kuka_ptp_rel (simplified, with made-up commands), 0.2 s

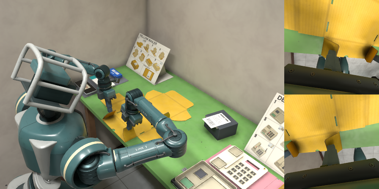R joints 96 28 -86 112 -81 82 -92, 380 -14 883, 0 21 -98, -6 -98 -21, 0. L joints 112 53 -105 119 109 -75 59, 389 161 881, -1 -22 -98, -5 -97 22, 0. Torso joints 255. Base. Camera -250 -874 1816, 52 63 -57, 77 -64 0

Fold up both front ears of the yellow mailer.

R: PTP_REL {A1 -1.69, A2 0.21, A3 -1.62, A4 0.66, A5 -2.38, A6 -5.46, A7 0.07}
R: GRIP(0.4)
L: PTP_REL {A1 -3.08, A2 0.24, A3 0.00, A4 0.31, A5 -0.57, A6 4.64, A7 -0.57}
